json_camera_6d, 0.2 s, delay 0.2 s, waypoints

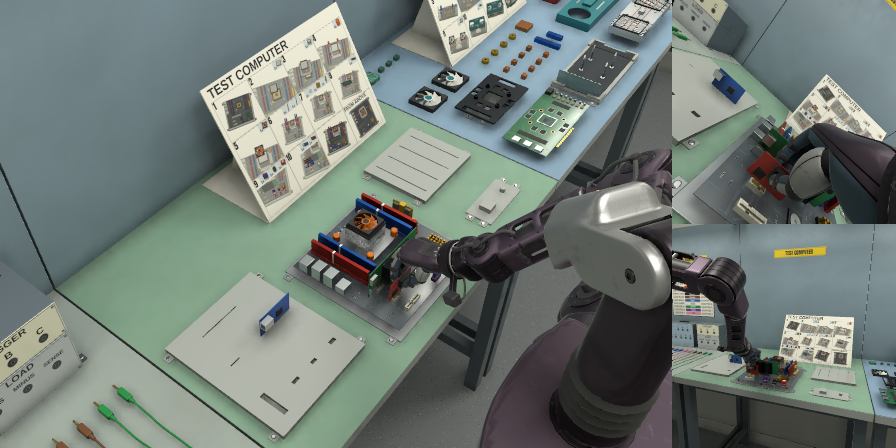R 119 98 1269, -24 55 80, -77 -61 19, 5, tips 13 30 104, 20 48 106, 5 48 105, -9 36 47, -18 35 43. Base. Camera 1043, 0 -70 -72
{"arm": {"position": [0.119, 0.098, 1.269], "rotation": [-0.592, 0.566, -0.574, -0.769, -0.610, 0.190], "gripper": 0.005, "thumb": [0.013, 0.030, 0.104], "index": [0.020, 0.048, 0.106], "middle": [0.005, 0.048, 0.105], "ring": [-0.009, 0.036, 0.047], "little": [-0.018, 0.035, 0.043]}, "base": [0.000, 0.000, 0.000]}

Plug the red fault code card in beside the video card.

{"arm": {"position": [0.119, 0.095, 1.265], "rotation": [-0.585, 0.569, -0.578, -0.774, -0.606, 0.186], "gripper": 0.000, "thumb": [0.015, 0.043, 0.100], "index": [0.019, 0.040, 0.103], "middle": [0.005, 0.042, 0.103], "ring": [-0.009, 0.036, 0.046], "little": [-0.018, 0.034, 0.043]}, "base": [0.000, 0.000, 0.000]}
